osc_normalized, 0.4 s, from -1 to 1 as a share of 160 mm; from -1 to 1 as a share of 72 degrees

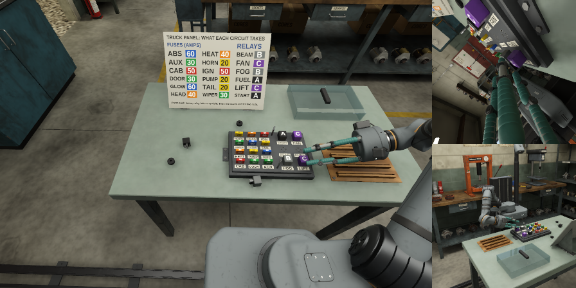R 389 -122 90, 0 93 -37, 1 -37 -93, 38. Base. Head 2 54. Camera 14 170 646, 59 2 -81, 3 -100 0

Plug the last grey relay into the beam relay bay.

[-0.117, 0.309, 0.135, -0.285, -0.021, 0.020, 0.29, 0.000, 0.000, 0.000, 0.000, 0.000]
